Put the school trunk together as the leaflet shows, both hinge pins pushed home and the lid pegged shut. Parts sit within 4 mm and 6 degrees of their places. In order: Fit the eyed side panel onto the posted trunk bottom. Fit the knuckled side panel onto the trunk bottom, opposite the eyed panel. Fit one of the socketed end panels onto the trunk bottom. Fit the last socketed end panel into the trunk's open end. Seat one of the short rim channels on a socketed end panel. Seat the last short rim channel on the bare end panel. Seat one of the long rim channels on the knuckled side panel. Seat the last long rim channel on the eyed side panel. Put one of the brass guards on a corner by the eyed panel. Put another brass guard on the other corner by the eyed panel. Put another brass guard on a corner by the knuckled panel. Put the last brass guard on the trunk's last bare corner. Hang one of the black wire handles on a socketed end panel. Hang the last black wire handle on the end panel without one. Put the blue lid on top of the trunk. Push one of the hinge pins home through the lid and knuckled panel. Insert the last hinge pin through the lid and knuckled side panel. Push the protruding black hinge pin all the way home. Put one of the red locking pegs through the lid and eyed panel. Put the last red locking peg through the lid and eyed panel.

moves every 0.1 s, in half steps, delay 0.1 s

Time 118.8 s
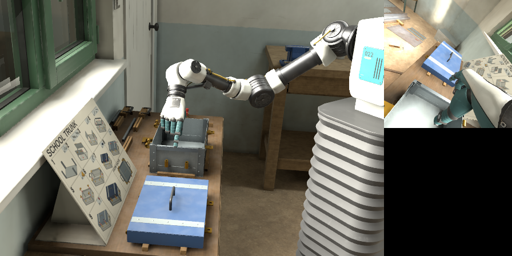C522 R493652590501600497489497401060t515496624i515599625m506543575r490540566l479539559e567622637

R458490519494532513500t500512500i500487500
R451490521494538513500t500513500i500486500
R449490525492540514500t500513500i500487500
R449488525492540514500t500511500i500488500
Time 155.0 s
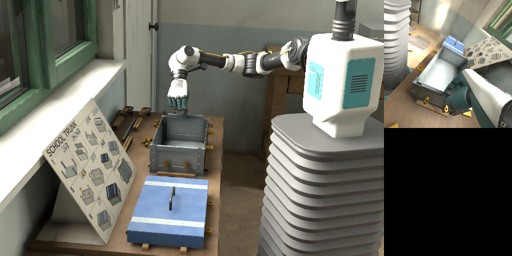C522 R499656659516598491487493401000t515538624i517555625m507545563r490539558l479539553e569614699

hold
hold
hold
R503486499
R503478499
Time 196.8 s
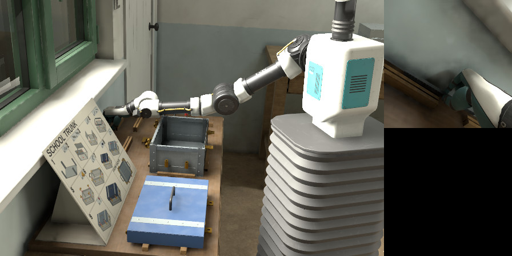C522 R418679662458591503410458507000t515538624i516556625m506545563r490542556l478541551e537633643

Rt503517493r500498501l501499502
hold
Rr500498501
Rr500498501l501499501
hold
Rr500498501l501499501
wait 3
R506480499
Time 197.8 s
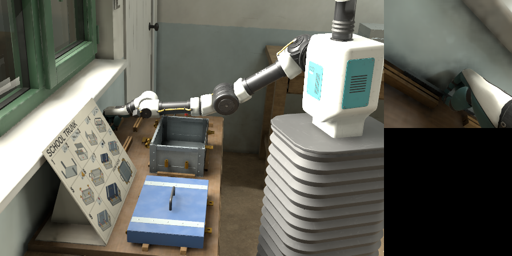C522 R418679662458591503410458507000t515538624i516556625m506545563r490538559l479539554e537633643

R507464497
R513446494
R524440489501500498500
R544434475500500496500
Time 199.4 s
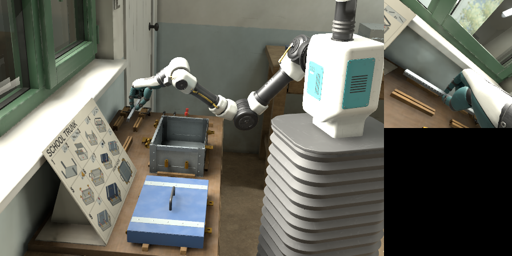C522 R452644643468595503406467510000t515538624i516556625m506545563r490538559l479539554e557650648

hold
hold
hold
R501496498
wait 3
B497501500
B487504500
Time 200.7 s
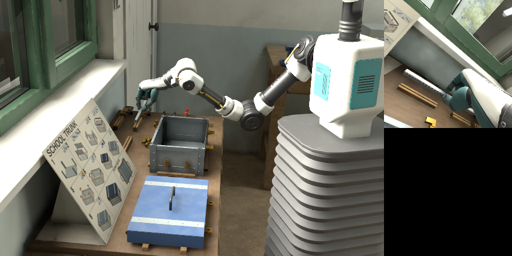C522 R461644643468595503406468510000t515538624i516556625m506545563r490538559l479539554e567650648

B448516500
B455513500
B467509500
B482505500
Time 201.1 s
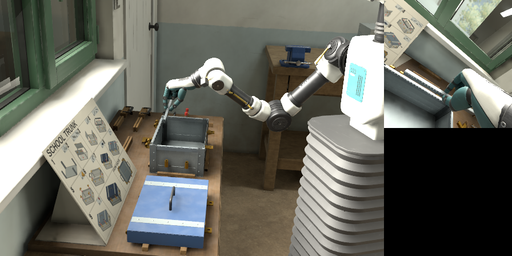C522 R485643642468595503406467510000t515538624i516556625m506545563r490538559l479539554e589649647

hold
hold
hold
hold
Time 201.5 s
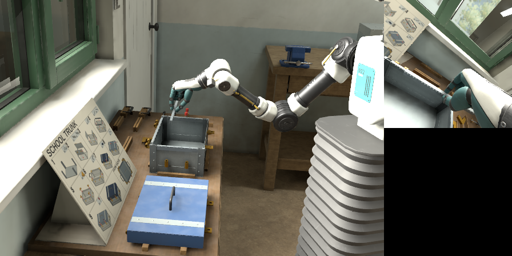C522 R488645642468595503406468510000t515538624i516556625m506545563r490538559l479539554e594649647

hold
hold
hold
hold
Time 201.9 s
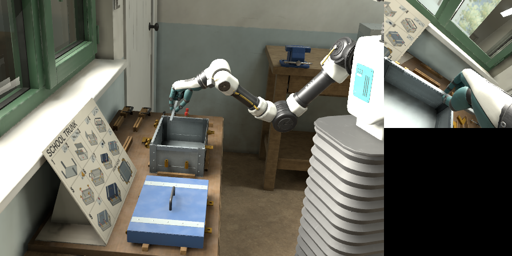C522 R489644642468595503406468510000t515538624i516556625m506545563r490538559l479539554e594649647

hold
hold
hold
R527498484501502498500
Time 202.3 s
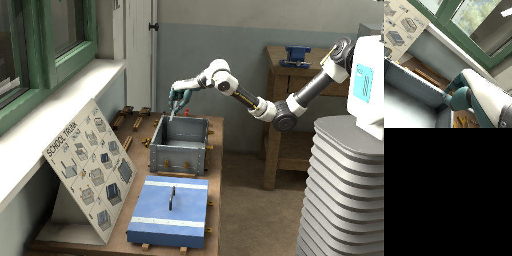C522 R489644642468595503406468510000t515538624i516556625m506545563r490538559l479539554e594649647

R549500467503502495500
R572502448504502493500
R583504443505504492500
R586514441504504490500
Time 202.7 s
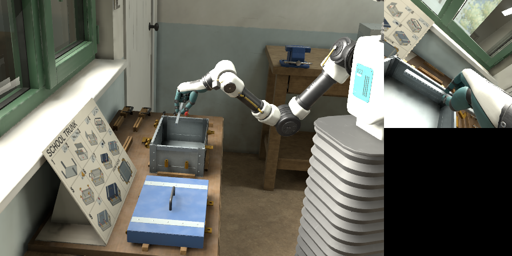C522 R496645637470595505405470510000t515538624i516556625m506545563r490538559l479539554e597653642

R582522445503504492500
R573528451501502491500
R560526460
R545522469499500494500
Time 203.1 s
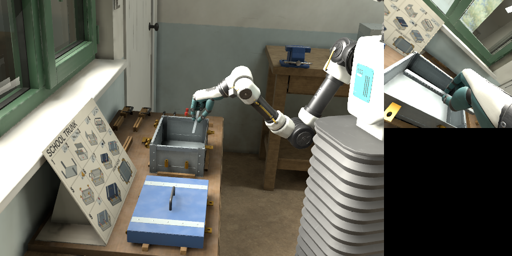C522 R512649627475597507404474512000t515538624i516556625m506545563r490538559l479539554e607659627

R533516478
R519508488499502497500
hold
R504496498501500498500
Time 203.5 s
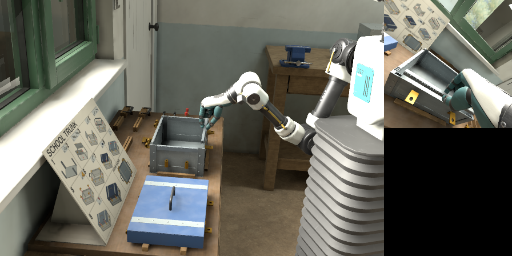C522 R518653622478597507403477512000t515538624i516556625m506545563r490538559l479539554e614661620

R502496497
hold
hold
hold
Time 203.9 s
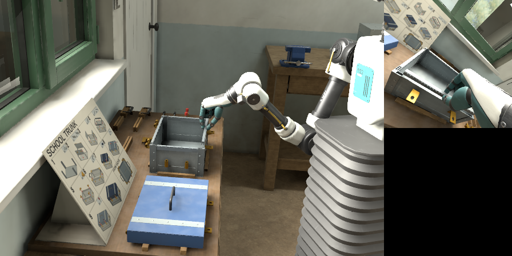C522 R519653622479597507403478512000t515538624i516556625m506545563r490538559l479539554e614661619

hold
R503496499499500497500
R503498499
R503498499498500496500
hold
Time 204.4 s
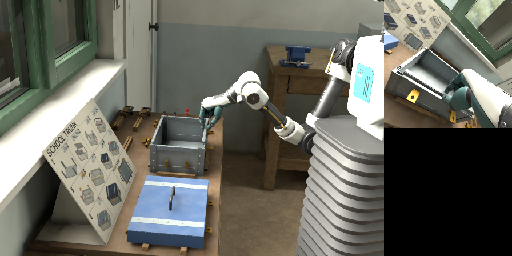C522 R519653622480598506403480513000t515538624i516556625m506545563r490538559l479539554e613661619

R503498499498498496500
hold
R501498498500500496500
R501498498500500496500
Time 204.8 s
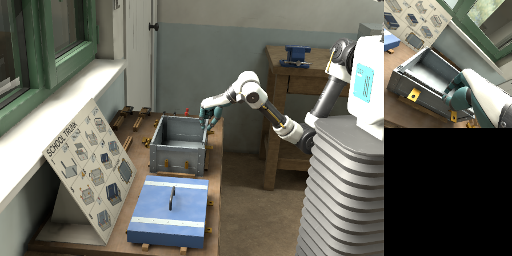C522 R519654622482598505402482512000t515538624i516556625m506545563r490538559l479539554e612660621

R501498498499500494500
hold
R503496499498498496500
R503498499
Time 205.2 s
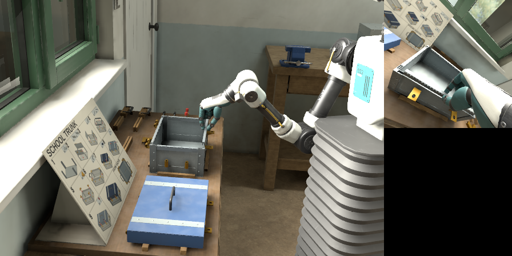C522 R519654622485599505402485512000t515538624i516556625m506545563r490538559l479539554e611660621

R503498499498498496500
hold
R503498499499500497500
R503500499499500497500
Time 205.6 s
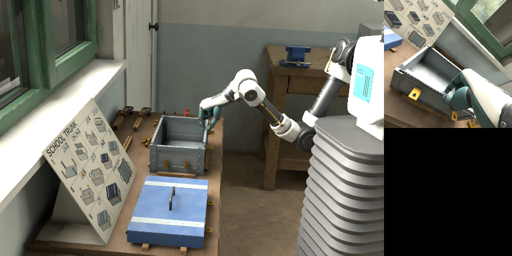C522 R519654622487599503401487511000t515538624i516556625m506545563r490538559l479539554e610660622

R501502498499500497500
R501506498
R501508498
R503508499
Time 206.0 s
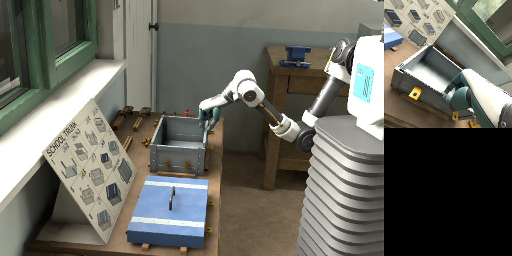C522 R519656622489599503401489511000t515538624i516556625m506545563r490538559l479539554e610660623

R503504499
R504502498
R504502498
R504502498497500501500
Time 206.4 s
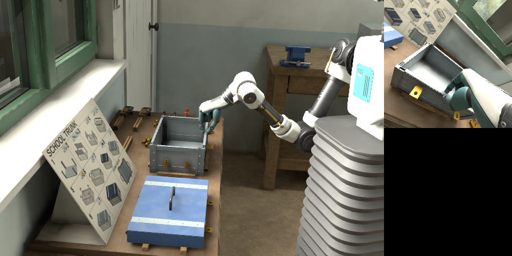C522 R519657622489599503401489511000t515538624i516556625m506545563r490538559l479539554e611660623

R503502499
R501502498
R501504498
R501504498
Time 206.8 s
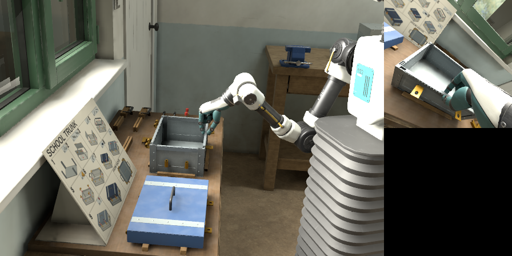C522 R519659622489599502401489511000t515538624i516556625m506545563r490538559l479539554e612661624

R503502499
R503502499
hold
hold
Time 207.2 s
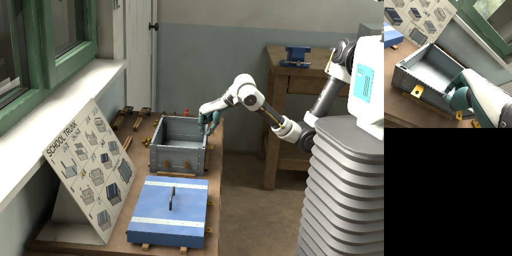C522 R519659622488599502401488511000t515538624i516556625m506545563r490538559l479539554e612661625

R501496498
hold
hold
hold
hold
